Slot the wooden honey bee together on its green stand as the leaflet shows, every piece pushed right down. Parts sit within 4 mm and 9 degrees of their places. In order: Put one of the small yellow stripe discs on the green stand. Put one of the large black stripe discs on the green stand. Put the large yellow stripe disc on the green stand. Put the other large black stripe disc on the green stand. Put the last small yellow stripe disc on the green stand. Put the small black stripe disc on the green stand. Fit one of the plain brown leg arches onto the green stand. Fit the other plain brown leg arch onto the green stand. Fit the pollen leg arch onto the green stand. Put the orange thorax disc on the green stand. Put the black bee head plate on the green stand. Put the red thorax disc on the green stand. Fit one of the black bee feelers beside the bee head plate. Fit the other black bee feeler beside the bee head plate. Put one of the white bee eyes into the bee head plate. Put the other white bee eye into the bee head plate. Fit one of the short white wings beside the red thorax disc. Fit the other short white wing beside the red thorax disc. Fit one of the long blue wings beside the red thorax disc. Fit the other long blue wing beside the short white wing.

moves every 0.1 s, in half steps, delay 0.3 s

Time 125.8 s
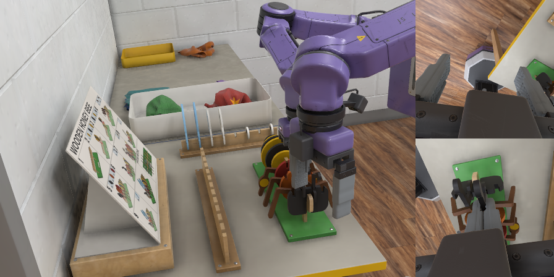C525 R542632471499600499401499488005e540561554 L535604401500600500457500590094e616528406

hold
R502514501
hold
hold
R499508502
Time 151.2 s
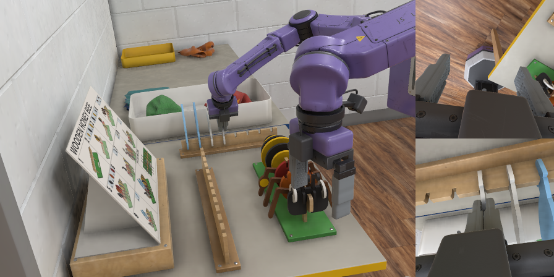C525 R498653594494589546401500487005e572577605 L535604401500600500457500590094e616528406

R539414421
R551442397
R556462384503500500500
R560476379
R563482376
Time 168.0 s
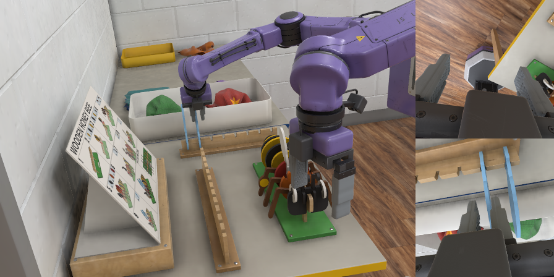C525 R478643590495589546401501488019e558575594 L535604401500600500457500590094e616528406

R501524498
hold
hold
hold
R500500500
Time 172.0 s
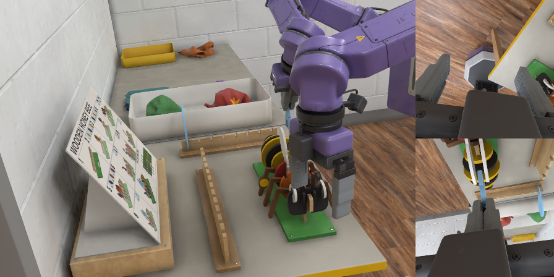C525 R541603503493587549401499487005e549542560 L535604401500600500457500590094e616528406

R516608480498500499500e469566465
R505590494e475560483
R503566500
R503540500
R503524500
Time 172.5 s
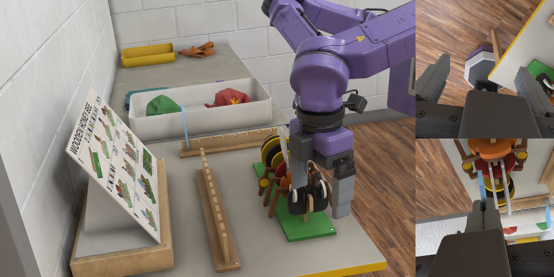C525 R550619491493586550401500487005e544546544 L535604401500600500457500590094e616528406

hold
R500506500
hold
hold
hold
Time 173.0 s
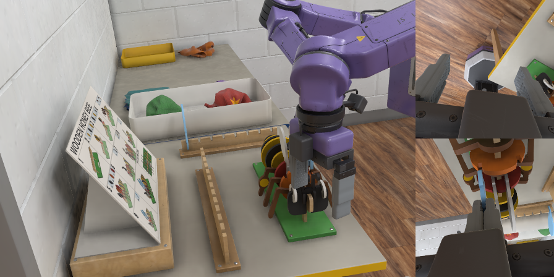C525 R550626491493587549401500487005e542553543 L535604401500600500457500590094e616528406

R500506500
R502514501
R502526501499500502500
R502532501
R500536500
R500534500e492528497
R500532500
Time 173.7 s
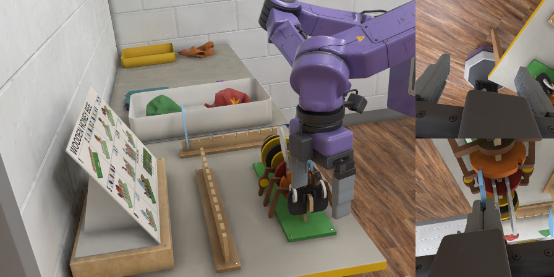C525 R550628491493587549401500487005e541554542 L535604401500600500457500590094e616528406

R499534502
R499532502
R499530502
R499522502
hold
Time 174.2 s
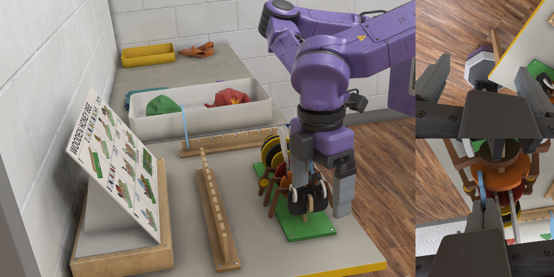C525 R551634491493587549401499487006e540558541 L535604401500600500457500590094e616528406

hold
hold
hold
R498506503
R498500503498500499510
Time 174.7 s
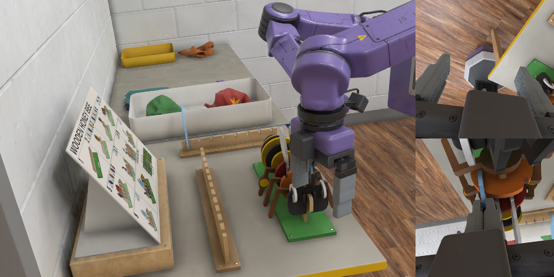C525 R551637491492587549401498487006e540560541 L535604401500600500457500590094e616528406

R499500502500500500507
R499498502500500500500
hold
R500492500
R500466500e504482508
R498432499e510462510
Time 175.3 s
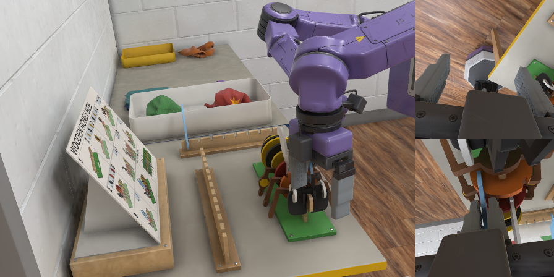C525 R550637491492587549401499487012e540560541 L535604401500600500457500590094e616528406

R499398502
R496380505
R478388528e528432545
R456412555500500500507e524458573
R434452583e515494596
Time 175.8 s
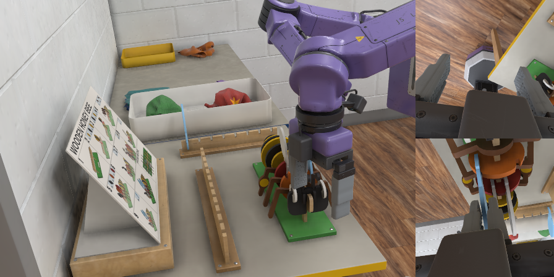C525 R550625491492587549401499487012e541554543 L535604401500600500457500590094e616528406

R419486599500500497500e512520604
R414510605e511538606
R413520607e514546601
R414524608500500500500e518554596
R414526608e522558589
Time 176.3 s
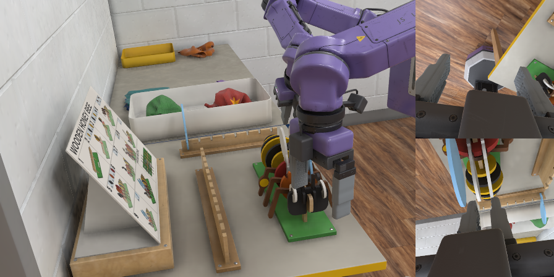C525 R539612504493587548401499487019e546547558 L535604401500600500457500590094e616528406

R414528608
R411528608
R411526608
R411526608500500500500
R413526607e525546546
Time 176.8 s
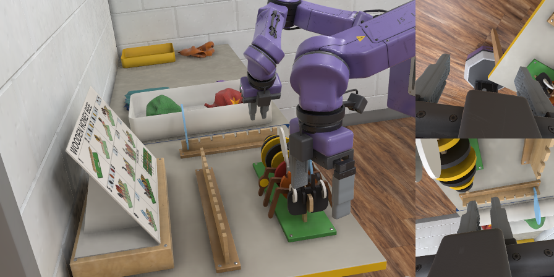C525 R520616526494588547401500487019e549557578 L535604401500600500457500590094e616528406

R413526610499500502500e523544539
R413526610e521538532
R413526610
R411526608
R411526608
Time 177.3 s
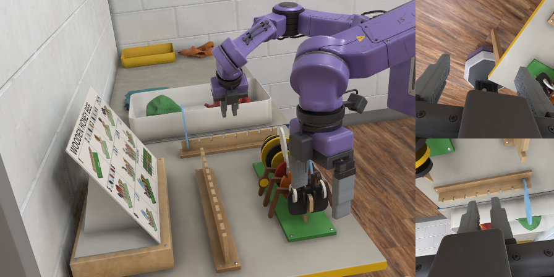C525 R502621548494588547401500487019e554567589 L535604401500600500457500590094e616528406

R411526608500500500500
R411528608
R413532607
R416544602e477522474
R429566586500498503500
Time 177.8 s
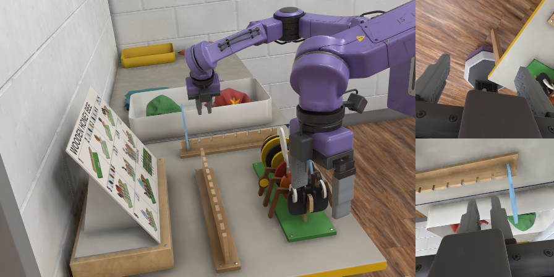C525 R483627570495589546401501488019e556571591 L535604401500600500457500590094e616528406

R444590568
R465602544
R483600522
R494580508
R499558502
